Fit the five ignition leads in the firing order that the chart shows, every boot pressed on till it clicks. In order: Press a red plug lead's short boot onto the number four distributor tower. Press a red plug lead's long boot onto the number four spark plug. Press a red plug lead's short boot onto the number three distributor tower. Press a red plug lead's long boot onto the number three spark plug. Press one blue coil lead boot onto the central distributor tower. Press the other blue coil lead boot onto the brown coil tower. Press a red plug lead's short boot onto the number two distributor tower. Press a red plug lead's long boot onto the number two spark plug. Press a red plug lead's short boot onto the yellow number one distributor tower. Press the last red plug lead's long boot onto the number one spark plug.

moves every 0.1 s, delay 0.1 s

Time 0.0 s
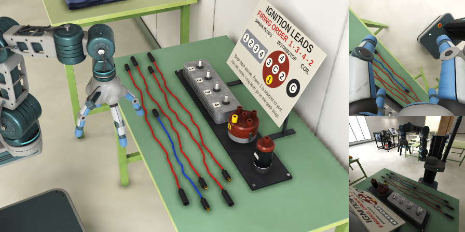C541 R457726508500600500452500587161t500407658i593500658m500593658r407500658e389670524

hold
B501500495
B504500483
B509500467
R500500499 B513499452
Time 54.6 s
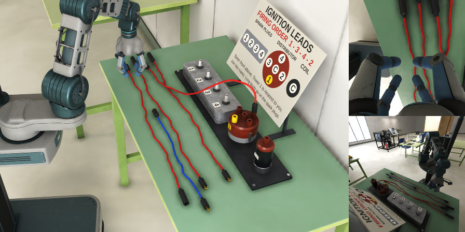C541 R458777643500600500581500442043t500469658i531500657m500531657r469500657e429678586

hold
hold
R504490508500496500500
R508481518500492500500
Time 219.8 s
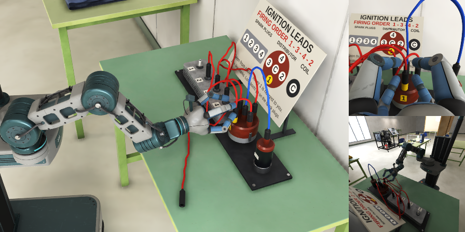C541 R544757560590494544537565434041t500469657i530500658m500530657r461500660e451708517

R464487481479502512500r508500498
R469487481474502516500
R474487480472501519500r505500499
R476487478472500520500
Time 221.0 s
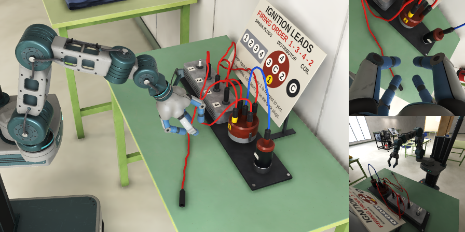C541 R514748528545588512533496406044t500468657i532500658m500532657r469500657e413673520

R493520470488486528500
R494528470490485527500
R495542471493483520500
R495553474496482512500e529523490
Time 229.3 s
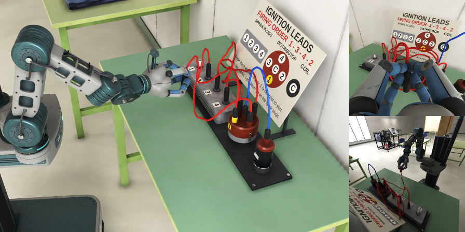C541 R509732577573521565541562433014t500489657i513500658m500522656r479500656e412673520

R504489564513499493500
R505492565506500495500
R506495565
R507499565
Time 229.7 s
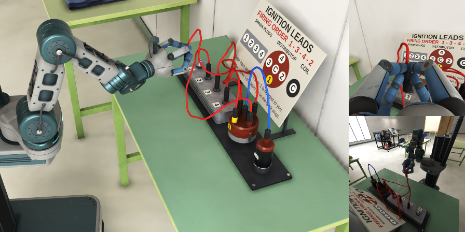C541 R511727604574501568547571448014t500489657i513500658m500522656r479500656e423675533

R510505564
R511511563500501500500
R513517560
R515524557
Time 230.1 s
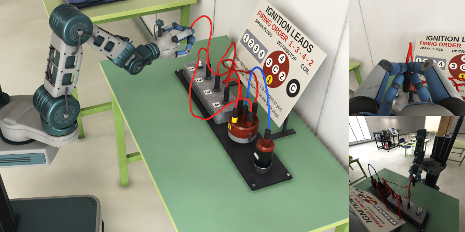C541 R514729635573500568548571449014t500489657i513500658m500522656r479500656e433676561

R518534550
R520542543e530529557
R519545530e528534545
R516544517
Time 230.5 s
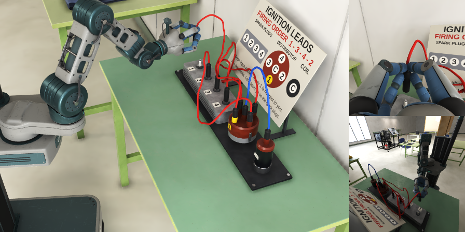C541 R520742655573500568548571449014t500489657i513500658m500522656r479500656e442684580

R510536507
R506527502
R503514499
R502505499
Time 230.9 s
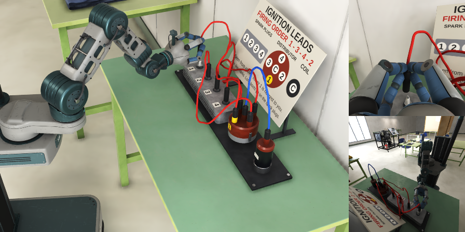C541 R525757660573500568548571448014t500489657i513500658m500522656r479500656e450695591

hold
hold
hold
hold
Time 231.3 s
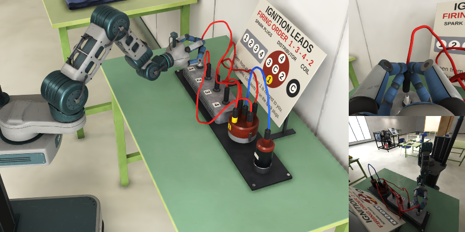C541 R525758660574500568548571448014t500489657i513500658m500522656r479500656e450696592

R500502498500500499500
R500504498499500499500
R500505498499500499500
R499505500
R500506500
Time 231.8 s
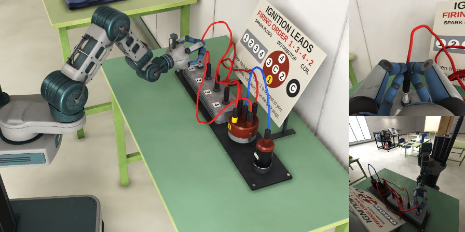C541 R525760659574500568549570447014t500489657i513500658m500522656r479500656e451697592

R500507500
R500509500
R499510500
R499512501
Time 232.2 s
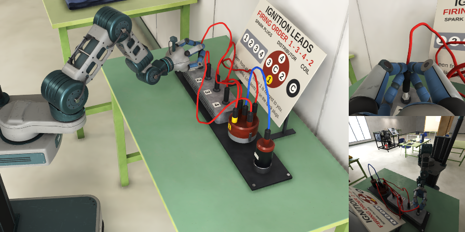C541 R525763659574500568549570447014t500489657i513500658m500522656r479500656e452699594

R500512500
R500512500
R499514500
R499515501
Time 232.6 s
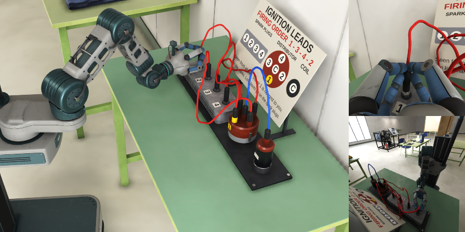C541 R525767659574499568549569447014t500489657i513500658m500521656r479500656e454702597

R499517500
R500516500
hold
Rm500469480
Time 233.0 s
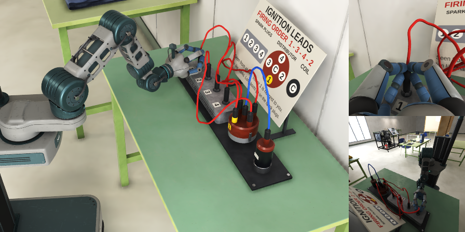C541 R525769659574497568550569448014t500489657i513500658m500521656r479500656e455705599

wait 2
R500508500
R500503500
R500500500
R500497500
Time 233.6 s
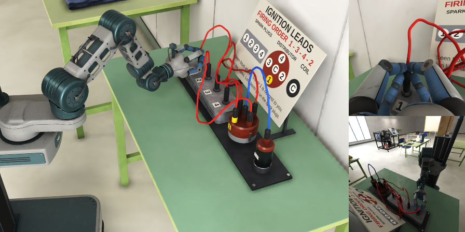C541 R525769659574498568550569447014t500489657i513500658m500521656r479500656e455704599

R499497500
R499497500
hold
hold
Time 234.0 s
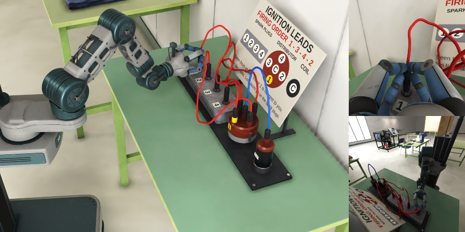C541 R525769659574500568549569447014t500489657i513500658m500522656r479500656e454703598

R500501500
R500504500t500523485i465500474r530500481
Rt500514490i476500483m500477487r522500487
R500504500t500495498i499500495m500495497r505500497
Rt500484500i515500499m500507501r492500501
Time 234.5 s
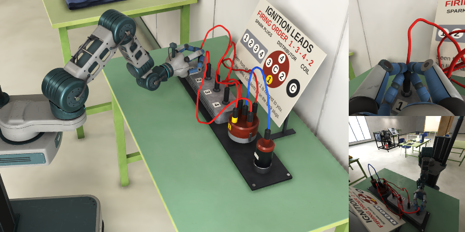C541 R525769659574499568549569447014t500489657i513500658m500522656r479500656e455704598

Rt500481501i518500500m500509501r490500501
Rt500484501i516500501m500510501r490500502
R500502500t500494501i507500501m500507501
Rm500502500r499500500
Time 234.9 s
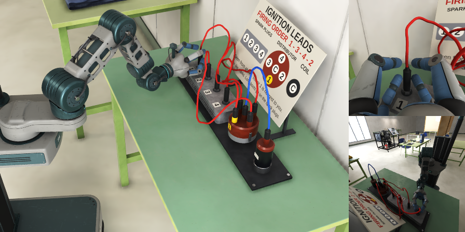C541 R525770659574500568549570447041t500470657i529500657m500530657r470500657e455704599

Rm500499500r501500500
Rt500501500
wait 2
R493499493
R485498487
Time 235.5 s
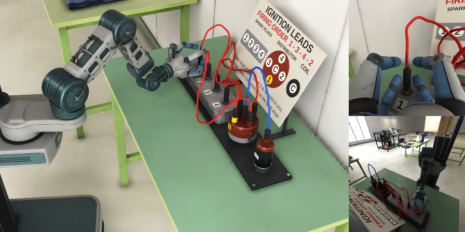C541 R525770659574500568549570447043t500469658i531500658m500531657r469500657e455704599

R479495482497501503500
R477493480494503507500
R479489481490506513500
R482488485487507518500
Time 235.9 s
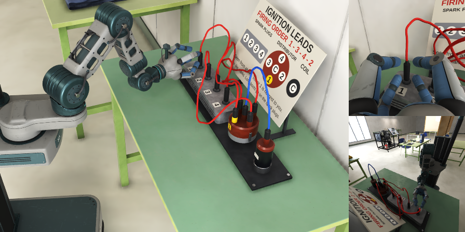C541 R517768652575506566544569443043t500469658i531500658m500531657r469500657e451695598

R483487485485508521500
R483486484485509522500
R483484486485509523500
R483482487486509523500
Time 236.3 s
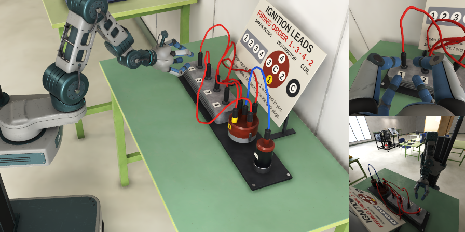C541 R510764645575540553518564426043t500469658i531500658m500531657r470500657e432676587

R485482487488508521500
R487483489490507519500
R490486492492505515500
R493489495495504510500
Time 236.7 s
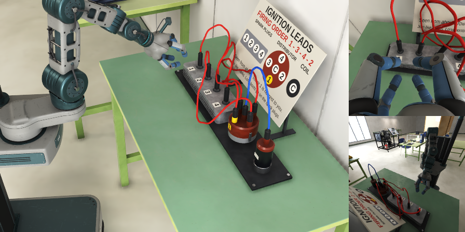C541 R503758639563569535491551415043t500469658i531500658m500531657r470500657e419671576

R497494497497502505500
R500498499499501502500
hold
hold
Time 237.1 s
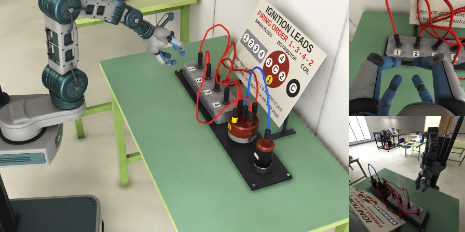C541 R501755637557577529483545413043t500469658i531500658m500531657r470500657e417671575

hold
hold
hold
hold
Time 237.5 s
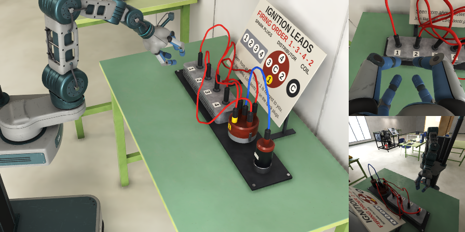C541 R501755637557577529483546413043t500469658i531500658m500531657r470500657e417671575

hold
hold
hold
hold
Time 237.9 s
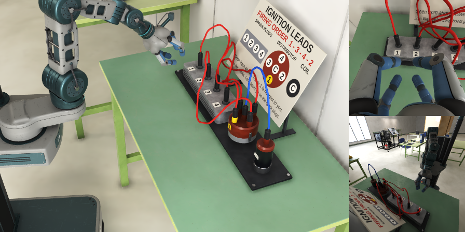C541 R501755637557577529483546413043t500469658i531500658m500531657r470500657e417671575

done
